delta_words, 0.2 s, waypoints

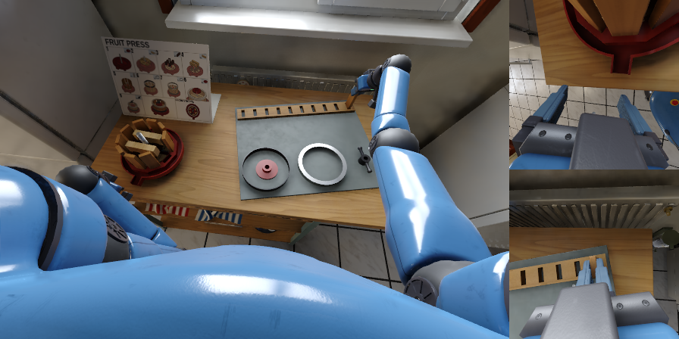R 431 580 689, -5 85 53, 100 0 9, 11. L -476 618 253, -30 92 27, 87 38 -32, 94. Base. Camera 686, 0 88 48, 100 0 0

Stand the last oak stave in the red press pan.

R up 9 close 11 L right 0 B500500500
